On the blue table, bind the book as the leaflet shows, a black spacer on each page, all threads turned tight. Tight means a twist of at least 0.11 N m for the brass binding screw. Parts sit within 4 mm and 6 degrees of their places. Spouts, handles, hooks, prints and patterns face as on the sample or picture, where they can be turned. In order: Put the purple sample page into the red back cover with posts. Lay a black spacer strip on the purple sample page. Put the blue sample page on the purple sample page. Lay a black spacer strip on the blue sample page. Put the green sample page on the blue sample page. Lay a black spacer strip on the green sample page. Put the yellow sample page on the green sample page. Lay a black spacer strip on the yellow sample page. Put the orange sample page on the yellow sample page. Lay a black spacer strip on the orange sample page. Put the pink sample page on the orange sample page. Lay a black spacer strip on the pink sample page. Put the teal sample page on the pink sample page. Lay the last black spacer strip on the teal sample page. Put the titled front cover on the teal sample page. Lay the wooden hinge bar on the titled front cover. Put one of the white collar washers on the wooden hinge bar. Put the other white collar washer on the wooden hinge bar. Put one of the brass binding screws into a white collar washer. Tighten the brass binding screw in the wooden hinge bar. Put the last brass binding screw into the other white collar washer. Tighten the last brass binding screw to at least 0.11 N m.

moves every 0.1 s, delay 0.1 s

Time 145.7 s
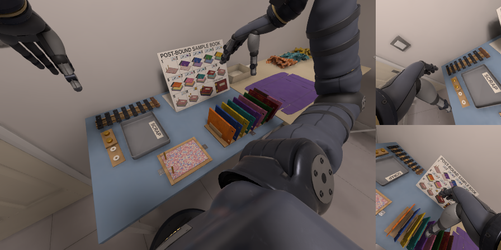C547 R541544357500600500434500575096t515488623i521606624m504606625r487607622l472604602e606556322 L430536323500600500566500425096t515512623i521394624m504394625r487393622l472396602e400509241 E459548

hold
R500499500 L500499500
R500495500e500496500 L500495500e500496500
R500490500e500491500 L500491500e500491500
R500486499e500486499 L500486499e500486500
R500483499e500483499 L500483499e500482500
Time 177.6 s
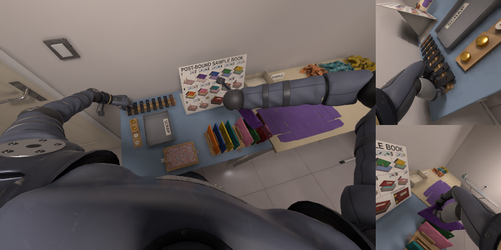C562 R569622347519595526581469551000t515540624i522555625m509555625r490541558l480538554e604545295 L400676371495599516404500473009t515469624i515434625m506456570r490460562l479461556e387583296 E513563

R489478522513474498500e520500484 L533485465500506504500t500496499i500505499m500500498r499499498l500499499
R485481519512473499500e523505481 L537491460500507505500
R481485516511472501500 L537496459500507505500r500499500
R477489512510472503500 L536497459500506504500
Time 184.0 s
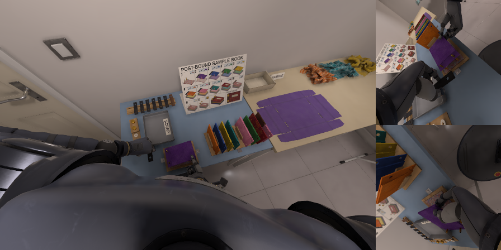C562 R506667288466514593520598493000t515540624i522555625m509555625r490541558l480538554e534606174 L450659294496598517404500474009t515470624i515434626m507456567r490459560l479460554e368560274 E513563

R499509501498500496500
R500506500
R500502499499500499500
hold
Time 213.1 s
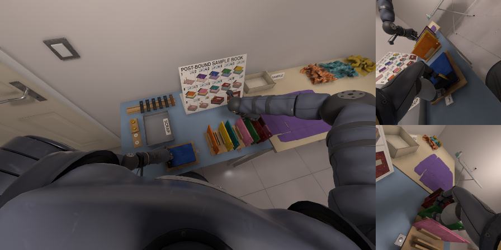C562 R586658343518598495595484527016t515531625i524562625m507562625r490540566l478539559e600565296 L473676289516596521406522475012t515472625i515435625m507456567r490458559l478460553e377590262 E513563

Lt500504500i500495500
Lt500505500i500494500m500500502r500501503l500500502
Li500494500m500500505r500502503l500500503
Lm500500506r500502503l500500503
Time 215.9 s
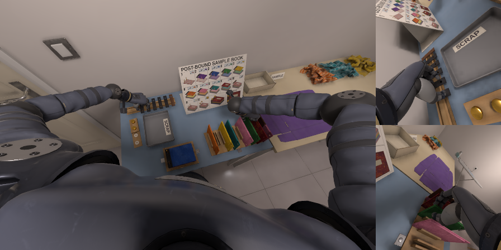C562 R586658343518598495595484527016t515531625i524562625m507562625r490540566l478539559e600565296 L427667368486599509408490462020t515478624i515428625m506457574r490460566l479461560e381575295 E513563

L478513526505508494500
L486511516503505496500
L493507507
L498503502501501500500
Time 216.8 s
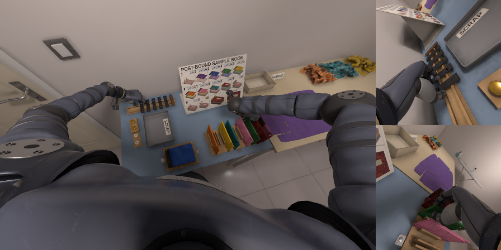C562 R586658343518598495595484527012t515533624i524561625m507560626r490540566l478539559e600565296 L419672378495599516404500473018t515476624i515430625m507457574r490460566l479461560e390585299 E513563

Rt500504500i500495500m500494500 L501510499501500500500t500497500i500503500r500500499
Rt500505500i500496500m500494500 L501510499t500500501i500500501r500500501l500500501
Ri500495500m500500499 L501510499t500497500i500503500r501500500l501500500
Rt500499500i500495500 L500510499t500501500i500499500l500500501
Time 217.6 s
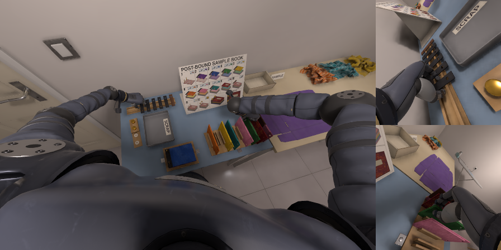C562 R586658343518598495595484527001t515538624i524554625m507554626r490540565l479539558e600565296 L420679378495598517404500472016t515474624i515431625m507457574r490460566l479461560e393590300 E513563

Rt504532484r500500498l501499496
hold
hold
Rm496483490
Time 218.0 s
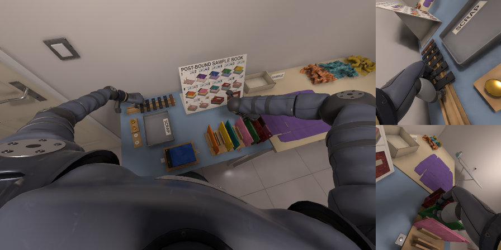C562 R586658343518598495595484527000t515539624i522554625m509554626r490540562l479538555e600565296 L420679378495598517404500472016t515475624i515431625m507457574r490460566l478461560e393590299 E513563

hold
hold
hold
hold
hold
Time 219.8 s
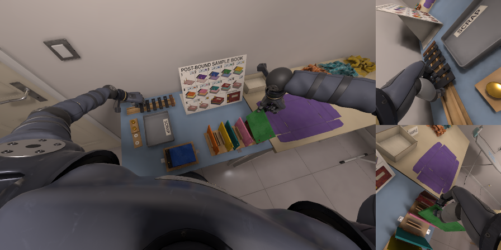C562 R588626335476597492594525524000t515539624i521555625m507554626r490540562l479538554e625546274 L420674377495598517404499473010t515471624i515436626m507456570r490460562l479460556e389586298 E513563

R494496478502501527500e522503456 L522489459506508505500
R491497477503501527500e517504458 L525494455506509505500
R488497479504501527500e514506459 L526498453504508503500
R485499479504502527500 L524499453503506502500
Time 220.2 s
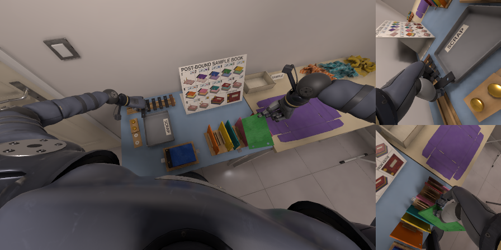C562 R585623326440580495577559524000t515539624i521555625m507554625r490540562l479538554e635549255 L429669361490596525402495483010t515471624i515436626m507456567r490459560l479460554e379576291 E513563

R481500479504502527500 L522499453502503502500
R478501479504503527500 L520498452501502501500
R475503479505505527500 L519497451499501499500
R471507479505506527500 L518496451498499499500
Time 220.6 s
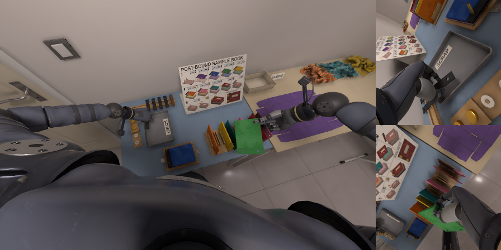C562 R576622317413550502548583526000t515539624i521555625m507554625r490540562l479538554e638552239 L438668341489595530401492488010t515471624i515436626m507456567r490459560l479460554e374570285 E513563

R465512478504508526500 L517494452498497498500
R459516478504511525500 L515492453497495497500
R454519477503513522500 L513490453495493496500
R452520477501514519500 L511489454493491495500
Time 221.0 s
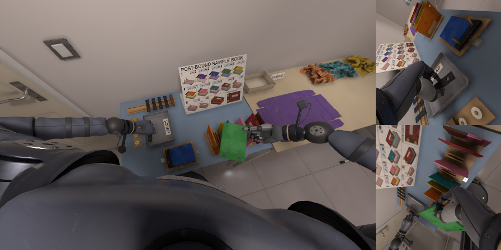C562 R558626308402509519514595529000t515539624i521555625m507554625r490540562l479538554e638560231 L447665317491596525401495484010t515471624i515436626m507456567r490459560l479460554e370567276 E513563

R456519480500514515500 L507489460494493495500
R461517483499514511500 L505490467496495497500
R462516484498514509500 L504491471498496498500
R457517483497517508500e483548494 L502495474
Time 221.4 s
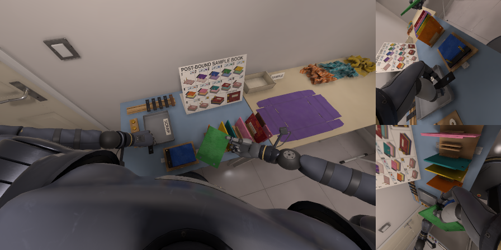C562 R541633300408489539501596527000t515539624i521555625m507554625r490540562l479538554e635574231 L450660301495598517403499475010t515471624i515436626m507456567r490459560l479460554e368563272 E513563

R452518481495522507500e474558493 L500498479
R451519479493525505500e467560497 L500500489
R453516482492525502500e459560500 L500500497
R458516485490525498500e452559499
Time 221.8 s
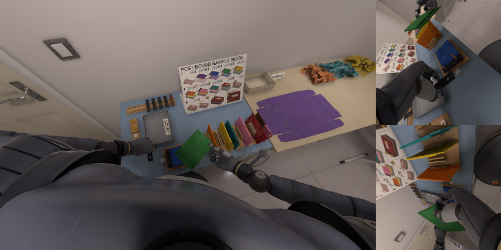C562 R524639294424485563499598522000t515539624i521555625m507554625r490540562l479538554e626592229 L451659294495598517404500473010t515471624i515436626m507456567r490459560l479460554e368562271 E513563

R465515487488525496500e446554497
R473515489487523494500
R481516490487521492500
R489517494489516492500
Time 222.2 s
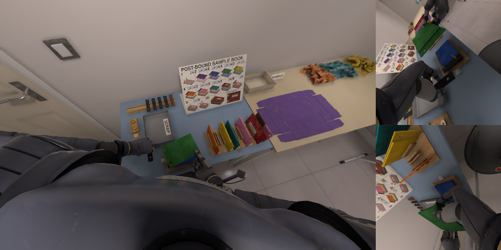C562 R509646289450501587508600504000t515539624i521555625m507554625r490540562l479538554e604615227 L451659294495598517404500474010t515471624i515436626m507456567r490459560l479460554e368562271 E513563

R494515497492511494500 L500500500
R498509499496506497500
hold
hold
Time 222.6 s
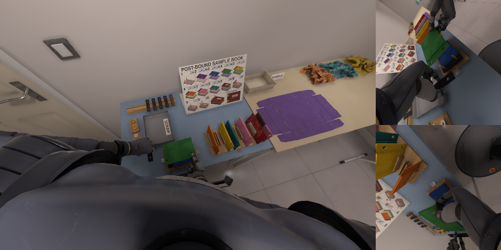C562 R507653287467515593517598490000t515539624i521555625m507554625r490540562l479538554e591623225 L451659294495598517404500474010t515471624i515436626m507456567r490459560l479460554e368562271 E513563

hold
R501508501502499499500
R502517502504499498500
R502519502504499499500
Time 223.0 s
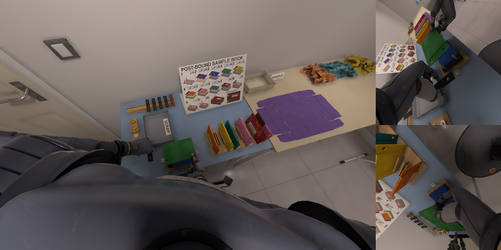C562 R507654288467514593517598491000t515539624i521554625m507554625r490540562l479538554e590623225 L451659294495598517404500474010t515471624i515436626m507456567r490459560l479460554e368562271 E513563

R501515500503499499500
R501512500
R500509500
R500505500
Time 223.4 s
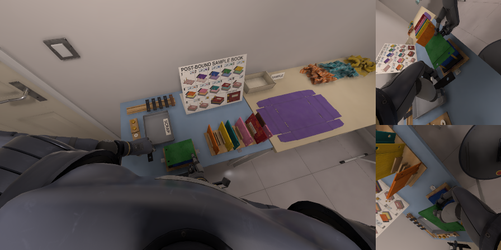C562 R507661288466511593519598496000t515539624i521555625m507554625r490540562l479538554e590623224 L451659294495598517404500474010t515471624i515436626m507456567r490459560l479460554e368562271 E513563

hold
hold
R500502500500499500500e501500504
R499504500e501500504
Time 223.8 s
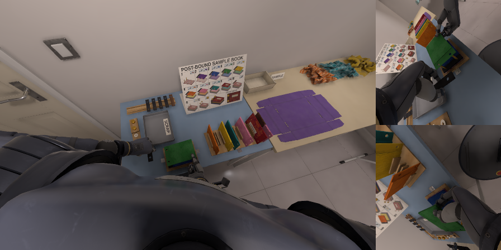C562 R507662288466511593519598496000t515539624i521555625m507554625r490540562l479538554e590623224 L451659294495598517404500474010t515471624i515436626m507456567r490459560l479460554e368562271 E513563

R499504500e500501502
R500503500
R501502500
R502502500
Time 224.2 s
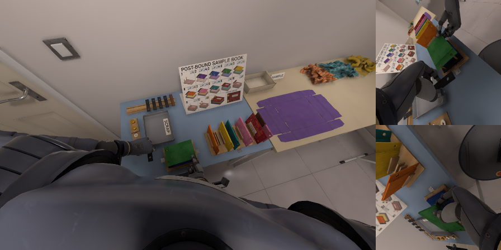C562 R507663288465511593519598496000t515539624i521555625m507554625r490540562l479538554e591623225 L451659294495598517404500474010t515471624i515436626m507456567r490459560l479460554e368561271 E513563

R501503500499500498500
R500505500498500496500
R499507501498500496500
R498507501498500496500
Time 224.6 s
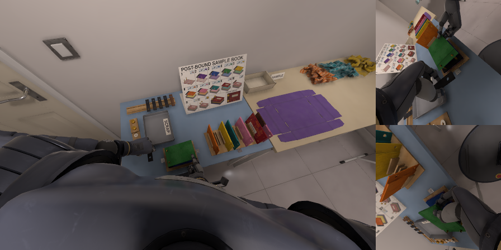C562 R507665288466514593523597494000t515539624i521555625m507554625r490540562l479538554e590623226 L451659294495598517404500474010t515471624i515436626m507456567r490459560l479460554e368561271 E513563

R498506501498500496500
R499506500498500496500
hold
hold
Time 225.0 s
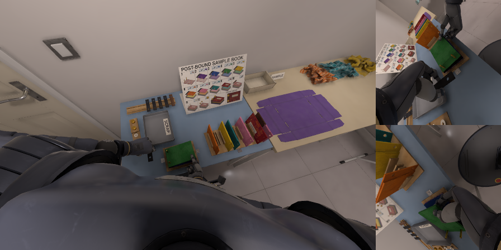C562 R507668289467518593528596492000t515539624i521555625m507554625r490540562l479538554e587624226 L451659294495598517404500474010t515471624i515436626m507456567r490459560l479460554e368561271 E513563

hold
Rt502517494i499492497m499491496
Rt499500500i500499500m500499500
Rt500499500i500501500m500501500
Rt500498500i500503500m500503500
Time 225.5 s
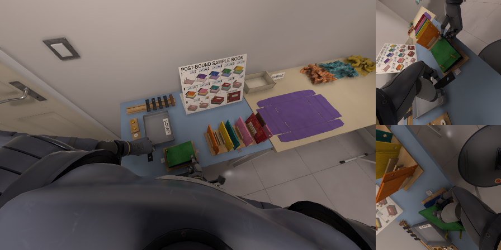C562 R507668289467518593528596491003t515537625i521555625m508554626r490540562l479538554e587624226 L451659294495598517404500474010t515471624i515436626m507456567r490459560l479460554e368561271 E513563

Rt500498499i499504499m500504499
Rt500495500i500507500m500508500r500500501l500500501
Rt500495500i501505500m500506500r500500502l500500502
Ri502502500m499503500l500501504
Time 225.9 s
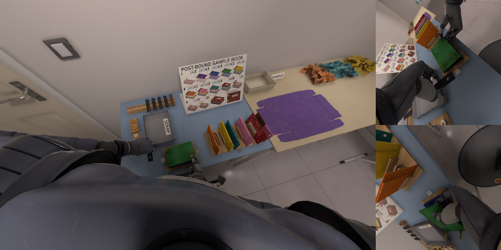C562 R507668289467518593528596491013t515533624i521561625m507561626r490540563l479538555e587624226 L451659294495598517404500474010t515471624i515436626m507456567r490459560l479460554e368561271 E513563

Ri502500500r500500502
Rr500500502l500501503
R505500500
R514500499
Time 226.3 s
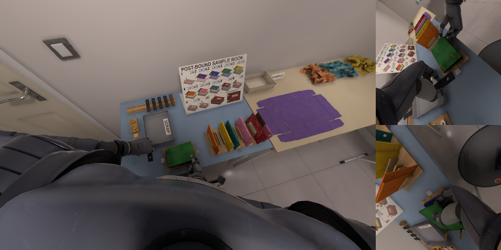C562 R507668289467518593528596492016t515531624i523563625m507562625r490540565l479539559e587624226 L451659294495598517404500474010t515471624i515436626m507456567r490459560l479460554e368561271 E513563

R521500499
R523501498e521490499
R521497497e520489499
R518491495e518489496
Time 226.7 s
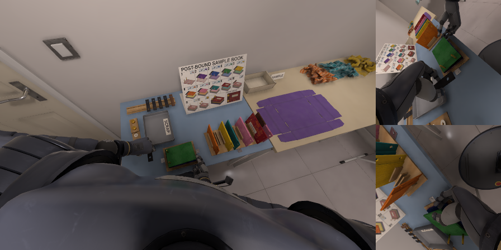C562 R515668288467518593528596491016t515531624i523562625m506562625r490540566l479539559e594621225 L451659294495598517404500474010t515471624i515436626m507456567r490459560l479460554e368561271 E513563

R513486493502499501500e517490494
R507485494504497503500
R500484499507494507500
R494484504512489512500
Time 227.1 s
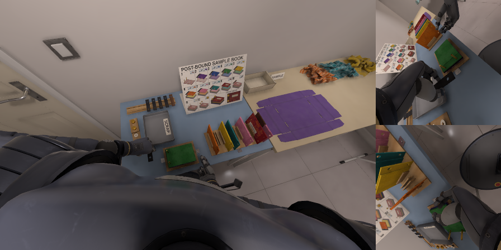C562 R520662286463513592525597496016t515531624i523562625m506562625r490540566l479539559e601617224 L451659294495598517404500474010t515471624i515436626m507456567r490459560l479460554e368562271 E513563

R490484506514485515500 L505497499
R487485507512482516500 L515491497
R486484509510479516500 L525487495499501499500
R487485511508477515500 L530488494
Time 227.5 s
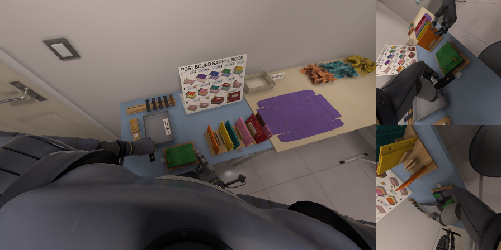C562 R514654288443487581502599517016t515531624i523562625m506562625r490540566l479539559e609611224 L455657293496598517404500474010t515471624i515436626m507456567r490459560l479460554e368563271 E513563

R489485515506475512500e517484521 L533492494
R492483520503474509500e516484523 L535495494
R497481526500473505500e516481528 L532499494500501499500
R501478532498472501500 L524506495
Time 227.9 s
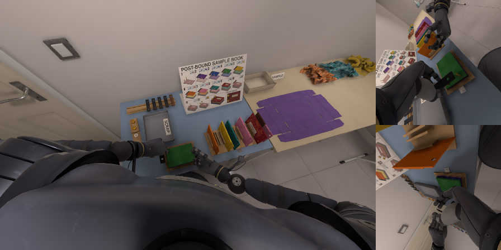C562 R509647294422471555478596519016t515531624i523562625m506562625r490540566l479539559e616605232 L469654290496599516403501475010t515471624i515436626m507456567r490459560l479460554e372577269 E513563

R504477533497475497500 L515509497
R506478529496481493500e513463554
R506481525496485491500e509463547 L501501500
R506481524496486490500
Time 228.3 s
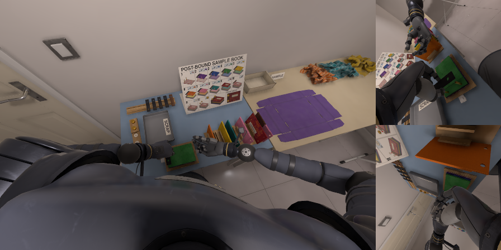C562 R510638305406479528480598507016t515531624i523562625m506562625r490540566l479539559e622593250 L474656289497599516403501475010t515471624i515436626m507456567r490459560l479460554e376586268 E513563

R508478525496485486500e502464537
R511476526496485480500e499459539
R513479524496487476500e495458538
R514485520497489474500
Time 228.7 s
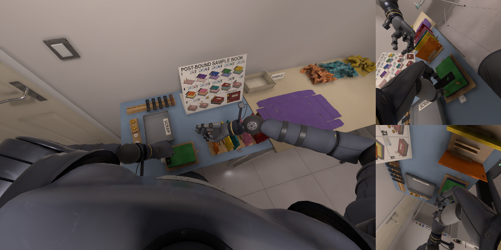C562 R514630315400503508503600499016t515531624i523562625m506562625r490540566l479539559e623577267 L475656289497599516403501475010t515471624i515436626m507456567r490459560l479460554e376587268 E513563

R516490516498490473500
R517494513499491473500
R518499511500493473500
R519503510500494473500
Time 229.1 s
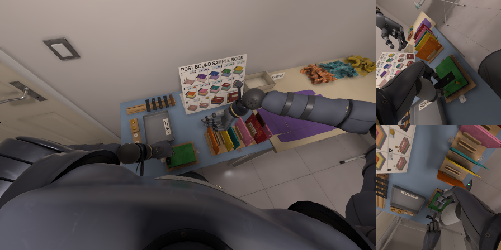C562 R522628321409542494542591500016t515531624i523562625m506562625r490540566l479539559e619561280 L475656289497599516403501475010t515471624i515436626m507456567r490459560l479460554e376587268 E513563

R521505509501494473500e479474524
R521507509502494472500e476476524
R521508509502494472500e475480523
R521509509502494473500e472484522
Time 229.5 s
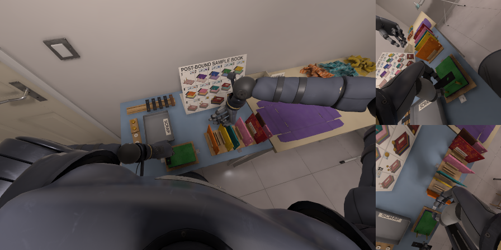C562 R532631325435575489575566506016t515531624i523562625m506562625r490540566l479539559e610550290 L475656289497599516403501475010t515471624i515436626m507456567r490459560l479460554e376587268 E513563

R521510509502494473500e468487522 L500500500
R520511509503494473500
R517512508504494473500
R515513508504494473500e465509518
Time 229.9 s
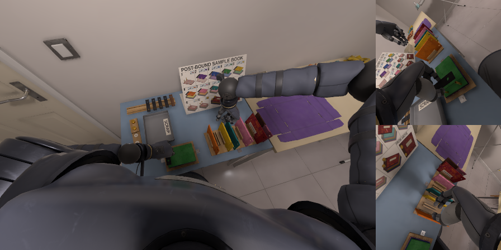C562 R543637330470595488594532516016t515531624i523562625m506562625r490540566l479539559e598544299 L475657289497599516403501475010t515471624i515436626m507456567r490459560l479460554e376587268 E513563

R512517507504494473500e466523515 Le500500500
R508520505504495475500e470533511
R503520503504496480500e474534507
R500518501503497486500e481530503
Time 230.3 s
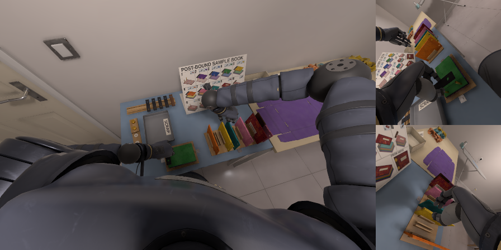C562 R549644333508599493597494524016t515531624i523562625m506562625r490540566l479539559e584552305 L475656289497599516403501475010t515471624i515436626m507456567r490459560l479460554e376587268 E513563

R500511499502498492500
hold
hold
hold
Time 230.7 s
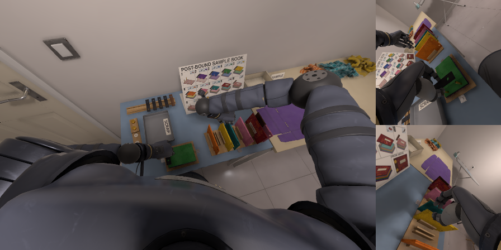C562 R549647333518598496595483526016t515531624i523562625m506562625r490540566l479539559e578560306 L475656289497599516403501475010t515471624i515436626m507456567r490459560l479460554e376586268 E513563

R500500500
R500501500 L499501500
R500507500499500501500 L498507500502500496500
R501513499499500502500e505514496 L496513499503499493500i501507498r500499499l500499499
R501515499e504520495 L495516499503499491500
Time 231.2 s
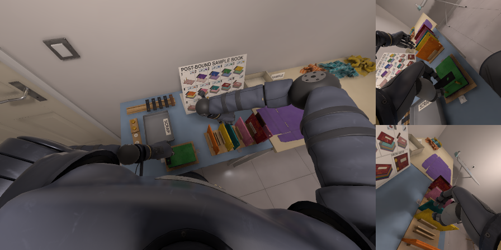C562 R549649333517598495595485527016t515531624i523562625m506562625r490540566l479539559e578560306 L474658289501598518403505475010t515471624i515436626m507456567r490459560l478460554e375586267 E513563

R501515500e501517496 L496516499503500490500
R500515500 L497514499503500490500
R500513500 L498511499502500493500
R500508500 L499508499501500496500
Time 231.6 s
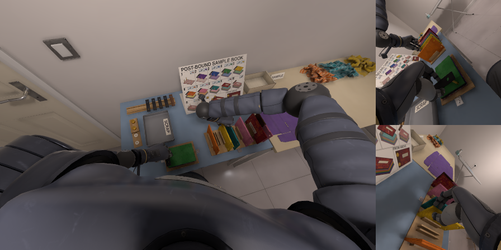C562 R549656333516599495595485526016t515531624i523562625m506562625r490540566l479539559e579568305 L473664289514597522405520475010t515471624i515436625m507456567r490458559l478459553e374585260 E513563

L500506500
L501503500
L502501501
L502501501
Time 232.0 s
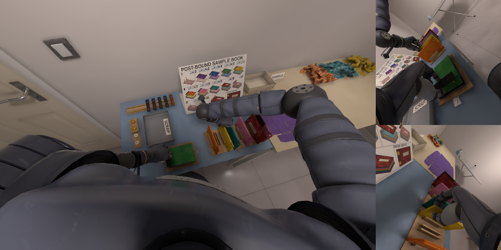C562 R549657333516599495595485526016t515531624i523562625m506562625r490540566l479539559e579569304 L473667289516596523406522475010t515471624i515436625m507456567r490458559l478459553e374586258 E513563

L501501500500500501500
L501502500499500502500
L500504500499500503500
L500509500
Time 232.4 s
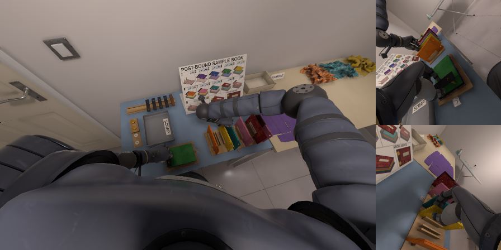C562 R549657333516599495595485526016t515531624i523562625m506562625r490540566l479539559e579569304 L474667289514596522405520475010t515471624i515436625m507456567r490458559l478459553e375587259 E513563

L500514499500500499500
L499515499501500498500
L499513499501500498500
L499508500
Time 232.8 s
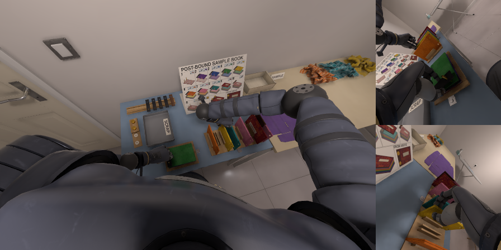C562 R549657333516599495595485526016t515531624i523562625m506562625r490540566l479539559e579569304 L474673289515596522405521475010t515471624i515436625m507456567r490458559l478459553e376590257 E513563

L500503500
R500500500
hold
Lt500496499i501504499
Lt500499500i500501500
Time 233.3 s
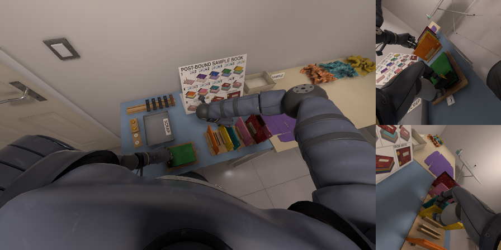C562 R549657333516599495595485526016t515531624i523562625m506562625r490540566l479539559e579569304 L474674289516596523406522475010t515471624i515436625m507456567r490458559l478459553e377591256 E513563

Lt500501500i500499500
Lt500502500i500498500
Lt500503500i500497500
Lt500505500i500495500
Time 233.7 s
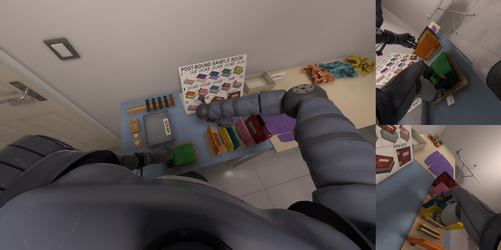C562 R549657333516599495595485526016t515531624i523562625m506562625r490540566l479539559e579569304 L474674289516596523406521475013t515473625i515434625m507456567r490458559l478459553e377591256 E513563

Lt500505500i500494500m500500502r500500502l500500502
Li500494500m500499504
Lt500501500i500498500m500500506l501502503
Lr500500502l501502503
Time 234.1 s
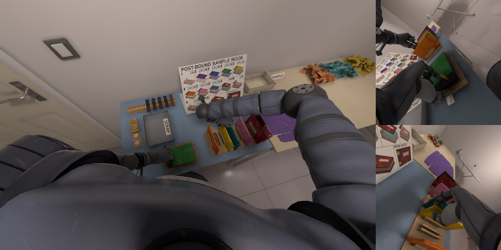C562 R549657333516599495595485526016t515531624i523562625m506562625r490540566l479539559e579569304 L473674289516596523405521475021t515478625i515428625m507456570r490458560l478459555e377591256 E513563

L500497500i500501500m499501503
L500487500r500500502l500500502
L500476501m500500501r500500502l500500502
L498472504r500500502
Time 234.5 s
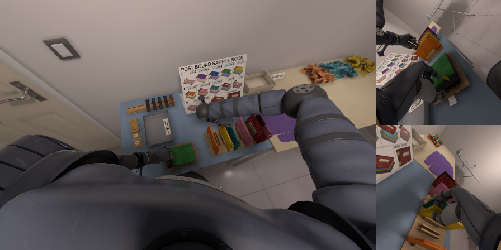C562 R549657333516599495595485526016t515531624i523562625m506562625r490540566l479539559e579569304 L474671289516596523405521475020t515478625i515428625m506457574r490458563l479461558e376590256 E513563

L496473509499500501500e491479519
L492481521498497504500r500501501e494482526
L488490532497494508500r500501501e499487529
L485496541496492511500
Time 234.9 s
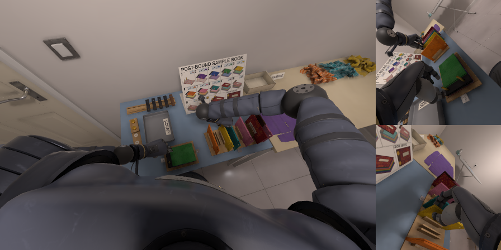C562 R549657333516599495595485527016t515531624i523562625m506562625r490540566l479539559e579569304 L470661297509597521406515471020t515478625i515428625m507457574r490459565l478461559e373580267 E513563

L482498546495491513500r500501501
L480499548496492512500
L480500548496494509500
L479502548497496507500
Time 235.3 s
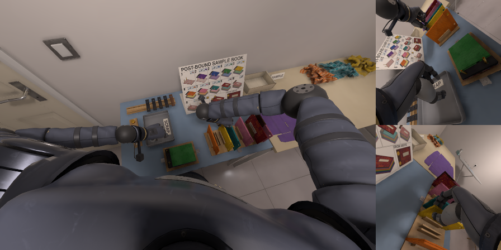C562 R549657333516599495595485526016t515531624i523562625m506562625r490540566l479539559e579569304 L462660315492599515408499461020t515478625i515428625m507457574r490460566l479461559e374579276 E513563

L479502549498497506500
L479503548498497505500
L478503548499498504500
L478504548499499503500
